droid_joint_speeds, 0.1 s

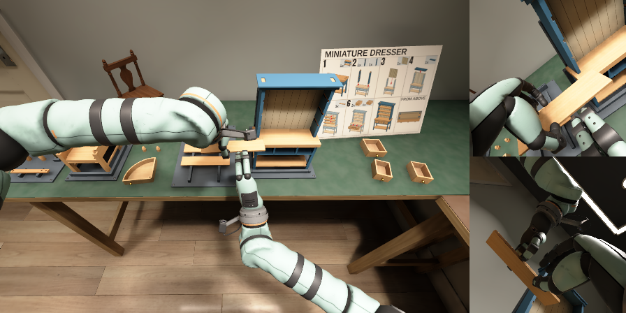R joints 25 17 -50 105 49 65 -95, 490 -20 161, 99 7 9, -9 9 99, 16, tips 13 25 105, 18 53 105, 3 53 105. L joints 93 45 -71 112 81 -97 124, 528 15 163, 3 -18 -98, -100 -3 -3, 20, tips 14 -16 91, 14 -60 92, 5 -37 53. Torso joints 187. Base. Camera 182 -1 522, 66 -1 -75, -1 -100 0

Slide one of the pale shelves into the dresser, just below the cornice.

[0.06, -0.04, 0.02, -0.07, 0.02, -0.02, 0.01, 0.81, 0.000, 0.000, 0.000, 0.000, 0.000, 0.000, 0.000, 0.000, 0.000, 0.00, 0.00, 0.00, 0.00, 0.00, 0.00, 0.00, 0.94, 0.000, 0.000, 0.000, 0.000, 0.000, 0.000, 0.000, 0.000, 0.000, 0.000, 0.000, 0.000, 0.00]
